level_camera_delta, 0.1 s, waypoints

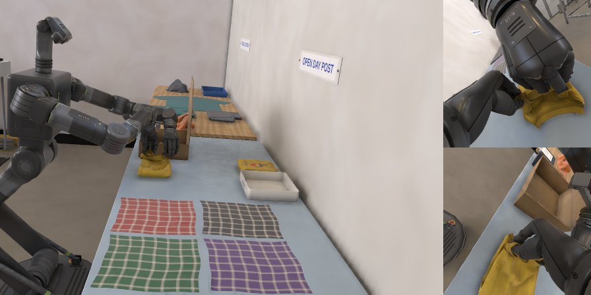R -309 599 1851, 0 98 -22, -3 22 98, 0, tips 15 40 125, 22 54 127, 6 52 126, -13 47 122, -28 49 109. L -206 600 1859, 5 95 -31, -16 32 93, 0, tips 15 -36 124, 22 -51 126, 3 -49 126, -12 -47 121, -28 -49 109. Base. Camera 674, 3 28 96, 100 -10 0

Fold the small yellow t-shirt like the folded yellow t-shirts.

R500524504498500500501t505541477i497473487m499487492r500501500l500501500 L500523503498500500500t506460478i497524488m502513493r500499500l500499500 B500501500
